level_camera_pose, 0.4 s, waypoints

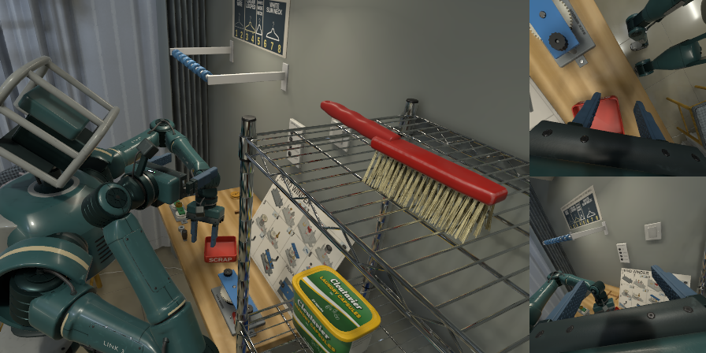R -141 350 689, 47 7 88, 88 0 -47, 110. L -158 750 950, -6 98 -21, -95 1 31, 57. Base. Camera 850, 2 47 88, 100 -5 0
R465588422547507588588500453110 L461688487494598479405501531057 B500500500

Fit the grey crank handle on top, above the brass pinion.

L447690510506596472402500480064
